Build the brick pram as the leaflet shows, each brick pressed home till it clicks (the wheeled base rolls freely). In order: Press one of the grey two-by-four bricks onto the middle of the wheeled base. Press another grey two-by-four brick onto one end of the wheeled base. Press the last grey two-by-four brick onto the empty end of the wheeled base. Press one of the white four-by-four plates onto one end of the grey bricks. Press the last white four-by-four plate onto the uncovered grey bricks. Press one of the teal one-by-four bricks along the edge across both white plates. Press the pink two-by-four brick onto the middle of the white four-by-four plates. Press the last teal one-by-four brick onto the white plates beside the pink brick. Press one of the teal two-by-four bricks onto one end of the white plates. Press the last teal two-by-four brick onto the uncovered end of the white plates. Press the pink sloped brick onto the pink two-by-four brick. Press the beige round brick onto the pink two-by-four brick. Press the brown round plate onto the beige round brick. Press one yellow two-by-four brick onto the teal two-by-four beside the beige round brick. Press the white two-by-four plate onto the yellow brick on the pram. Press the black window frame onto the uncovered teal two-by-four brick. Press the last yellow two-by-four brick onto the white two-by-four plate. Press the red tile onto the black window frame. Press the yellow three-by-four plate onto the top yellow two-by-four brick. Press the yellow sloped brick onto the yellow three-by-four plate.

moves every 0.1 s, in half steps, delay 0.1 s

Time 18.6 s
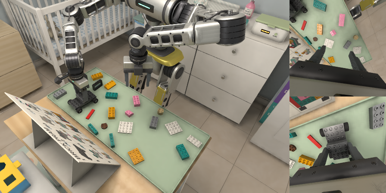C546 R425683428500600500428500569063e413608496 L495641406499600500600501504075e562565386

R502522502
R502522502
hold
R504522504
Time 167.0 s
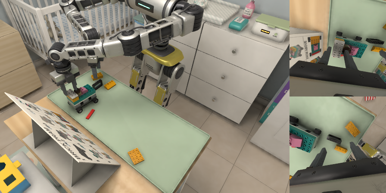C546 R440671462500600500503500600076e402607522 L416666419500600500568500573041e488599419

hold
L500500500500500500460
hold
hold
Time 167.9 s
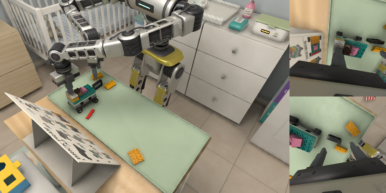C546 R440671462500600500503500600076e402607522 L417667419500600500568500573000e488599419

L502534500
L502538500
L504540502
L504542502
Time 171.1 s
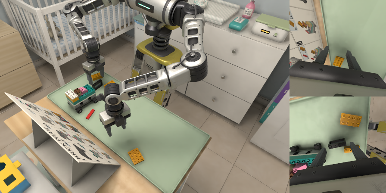C546 R439681459500600500560500580076e405615522 L477675369500600500583500555056e542597383

L571518435500508500500
L567528441498508498500
L559542449498508498500e526508502
L534550469500506500500
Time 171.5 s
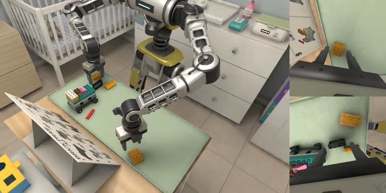C546 R439681459500600500560500580076e405615522 L493681355500600500587500550056e553599383

L512550488
L500532500
hold
hold
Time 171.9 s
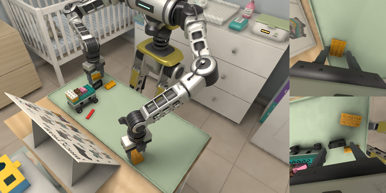C546 R439681459500600500560500580076e405615522 L496689353500600500588500548056e553602383

hold
R498524498
R498546496
R500548498
R500540498
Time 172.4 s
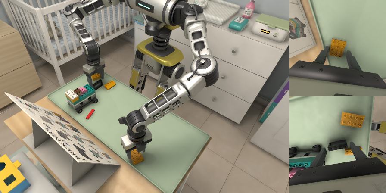C546 R439686459500600500560500580076e406617522 L496689353500600500588500548056e553602383

R500530500
R500518500
hold
hold
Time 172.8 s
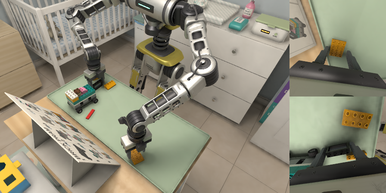C546 R439693459500600500560500580076e407620521 L496689353500600500588500548056e553602383

hold
R498500500500500500477
hold
R500500500
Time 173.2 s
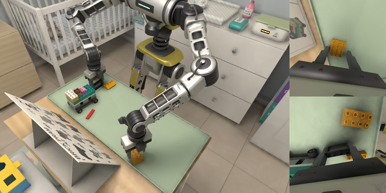C546 R439693459500600500559500580063e407620521 L496689353500600500588500548056e553602383

hold
R500492500500494500500
R500480500500486500500
R500470500500478500500
R500466498500470500500
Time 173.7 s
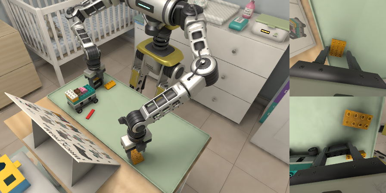C546 R439691459500600500555500583063e407619521 L496689353500600500588500548056e553602383

R498464496500466500500
R498464496500464500500
R498466494500464500500
R498468490500462500500
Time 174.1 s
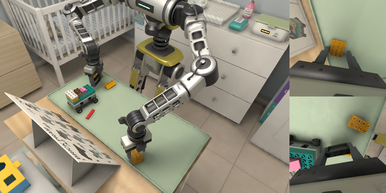C546 R438683458500600500533500595063e405614520 L496689353500600500588500548056e553602383

R498468488502462500500
R498470486502464500500
R496470482500464500500
R494472480500464500500
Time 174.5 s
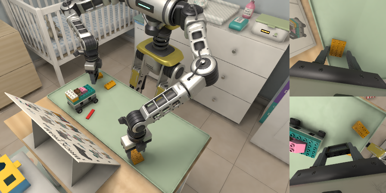C546 R438676455500600500504500600063e404610518 L496689353500600500588500548056e553602383

R494476478500464500500
R494478474500464500500
R494480472500464500500
R492484470498462500500
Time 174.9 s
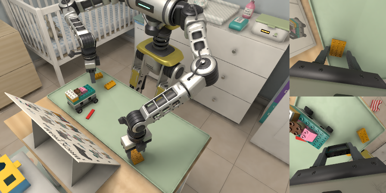C546 R437670450500600501476500597063e404606514 L496689353500600500588500548056e553602383

R492486470498462500500
R492484468500464500500
R492486468500464500500
R492490470500464500500
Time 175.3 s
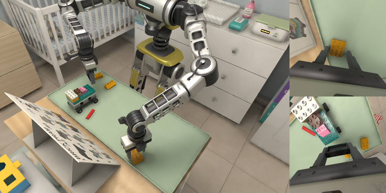C546 R435667443500600500449500586063e405603508 L496689353500600500588500548056e553602383

R494496476500468500500
R496508484500474500500
R498516492500482502500
R500518498
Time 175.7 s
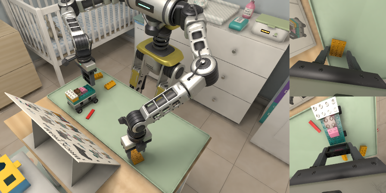C546 R434666438500600500430500571063e407602504 L496689353500600500588500548056e553602383

R500516500
R500514500
R500512500
hold
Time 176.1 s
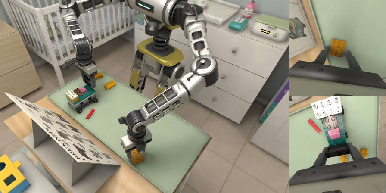C546 R434670438499600500428500569063e408604504 L496689353500600500588500548056e553602383

R500504500
hold
hold
hold
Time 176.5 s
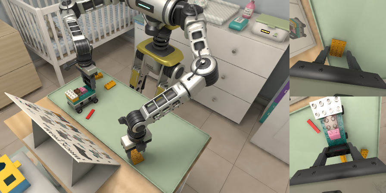C546 R434671438499600500428500569063e408605504 L496689353500600500588500548056e553602383

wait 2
R500502500
R500506500
R500508500
R500506500
R500506500
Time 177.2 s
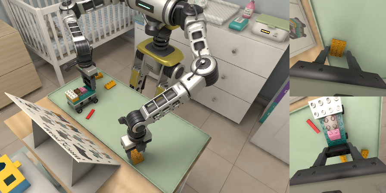C546 R434672438499600500428500569063e408605503 L496689353500600500588500548056e553602383

R498508500
R498510500
R500514500
R500518500
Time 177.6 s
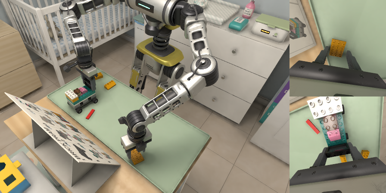C546 R434673437499600500428500569063e408606504 L496689353500600500588500548056e553602383

R500522500
R502522502
R504524504502500498500
hold
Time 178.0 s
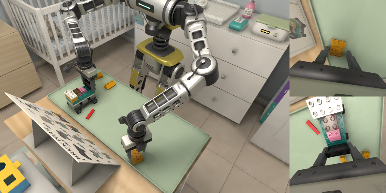C546 R434674437499600499428500569063e408606503 L496689353500600500588500548056e553602383

R504522504
R504516504
R504508504
R502506502
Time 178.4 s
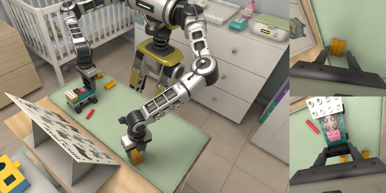C546 R434674437499600499428500569063e408606503 L496689353500600500588500548056e553602383

R500502500
hold
hold
hold
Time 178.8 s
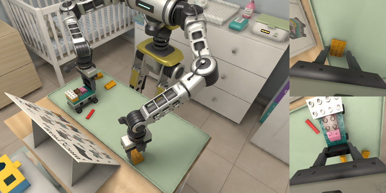C546 R434674437500600500428500569063e408606503 L496689353500600500588500548056e553602383

hold
R500502500500498500510
R500502500500498500509
hold
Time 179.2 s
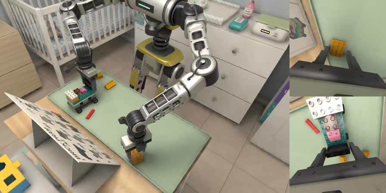C546 R434674437500600500427500569073e408606503 L496689353500600500588500548056e553602383

hold
R500488500
R500460500
R500440510500502500500
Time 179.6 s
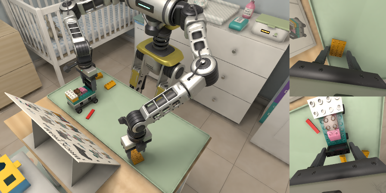C546 R434672438500600500427500568072e408606503 L496689353500600500588500548056e553602383

R502440532500508500500
R501464556500512500500
R503506580500512500500 L500500500
R503536592500514500500
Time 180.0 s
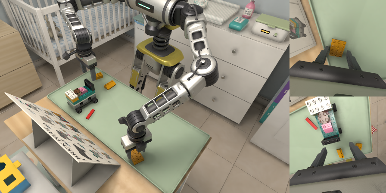C546 R434662446500600500431500573072e404600510 L496689353500600500588500548056e553602383

R503546596502514500500
R503548596502514500500
R505548598500514498500
R503550588500514498500
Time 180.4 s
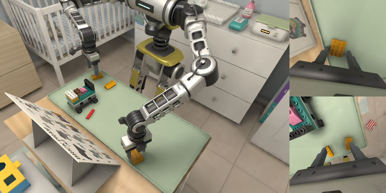C546 R434672468500600500440500580072e401604528 L496689353500600500588500548056e553602383

R501558566500512500500e505510554
R501556542502510500500e506512528
R502540518
R500524504500502500500
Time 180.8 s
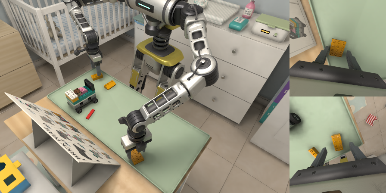C546 R434684481500600500447500585072e401607541 L496689353500600500588500548056e553602383

hold
hold
hold
R500520496500500500472
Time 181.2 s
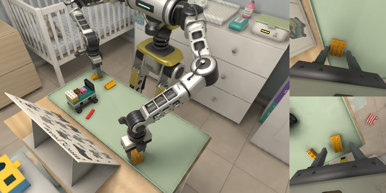C546 R434686481500600500447500585072e402608541 L496689353500600500588500548056e553602383

R498538494
R498536496
R498522500
R500508500
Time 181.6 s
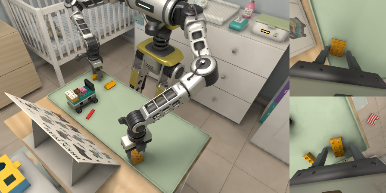C546 R434693480500600500447500585052e402611540 L496689353500600500588500548056e553602383

R500502500
hold
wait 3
R500500500500500500477
hold
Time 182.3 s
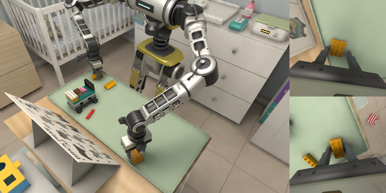C546 R434693480500600500447500585044e402612540 L496689353500600500588500548056e553602383

hold
hold
R500486500
R500460500500504500500
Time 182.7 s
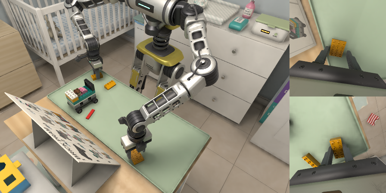C546 R434693480500600500447500585031e402612540 L496689353500600500588500548056e553602383

R500440496500514500500
R498430492500524500500
R494426484500532500500
R492430474502534500500
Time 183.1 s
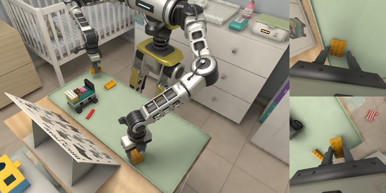C546 R434679479500600499459501591031e401607541 L496689353500600500588500548056e553602383

R489438462502534500500
R485446450500536500500
R481456442500536500500
R479466436500534500500
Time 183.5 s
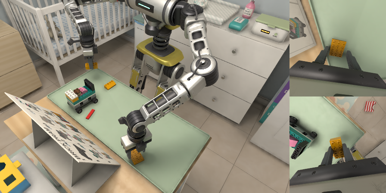C546 R431666470500600500486500599031e400603535 L496689353500600500588500548056e553602383

R477476430500534500500
R477484428500534500500
R477486428498534502500
R477488428498534502500
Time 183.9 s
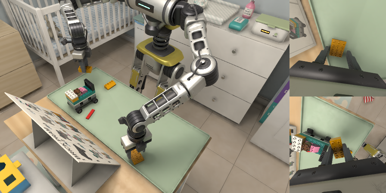C546 R427661454500600501512499599031e401602523 L496689353500600500588500548056e553602383

R477488428498534500500
R477486428500534500500
R475486428500534502500
R477486428498534502500
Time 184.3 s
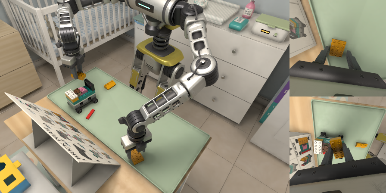C546 R422658438500600501538499592031e405601509 L496689353500600500588500548056e553602383

R477490428498534500500
R477496430500534500500
R481510444500532502500
R489528466498524502500
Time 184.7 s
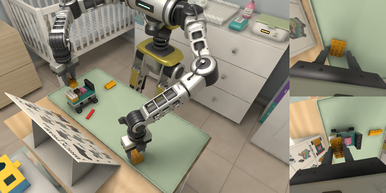C546 R417656422501600501561499579031e412600495 L496689353500600500588500548056e553602383

R494534486498516500500
R496526496
R500518500
R500514500
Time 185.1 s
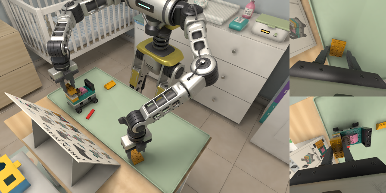C546 R416662419500600500569500573031e415602491 L496689353500600500588500548056e553602383

R500510500
R500506500
hold
R500502500
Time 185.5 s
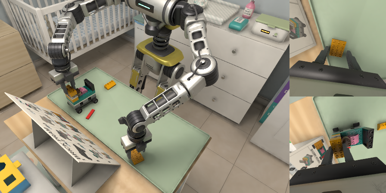C546 R416664419500600500569500573031e416603491 L496689353500600500588500548056e553602383

hold
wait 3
R500502500
R500506502
R500506502
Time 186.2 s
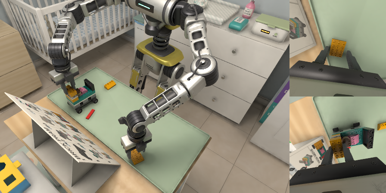C546 R416665419500600500569500573031e416603491 L496689353500600500588500548056e553602383

R500506500
R500508500
R500508500
R500512500
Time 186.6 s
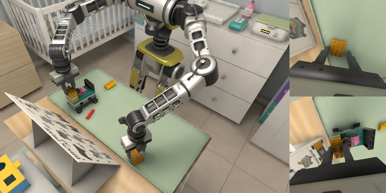C546 R416666419500600500569500573031e416604491 L496689353500600500588500548056e553602383

R500518500
R500526500
R500534502502500500500
R502536502
